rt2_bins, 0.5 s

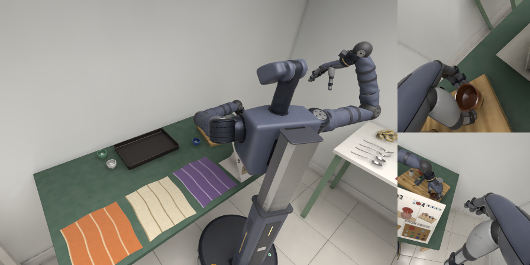R 260 -361 1322, -6 13 -99, 97 25 -3, 96, tips 15 -12 123, 21 106 124, 4 106 125, -13 107 122, -28 104 102. L 533 -153 871, 0 0 -100, -25 97 -1, 44, tips 15 -15 124, 24 -75 125, 6 -73 125, -10 -42 56, -22 -41 51. Base. Camera -630 534 1760, 77 -23 -59, -24 -97 7

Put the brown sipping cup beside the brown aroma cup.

0 128 128 128 128 128 128 0 128 128 128 128 128 128 128 128 128 128 128 128 128 128 128 128 127 124 129 128 128 178 128 128 128 128 128 128 128 128 128 128 128 128 128 128 128 128 128 128
